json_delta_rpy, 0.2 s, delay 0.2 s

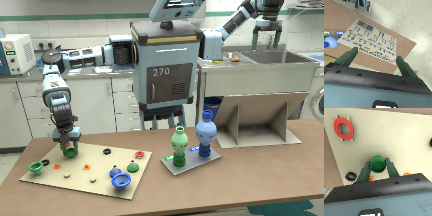R 294 -559 35, 0 1 -100, 23 97 0, 42. L 339 391 462, 0 0 -100, 0 100 0, 110. Base. Camera 1298 -424 700, -86 27 -43, 30 95 -1

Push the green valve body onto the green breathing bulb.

{"right": {"position": {"x": 8.7, "y": 18.3, "z": 14.9}, "grip": 0.29}}
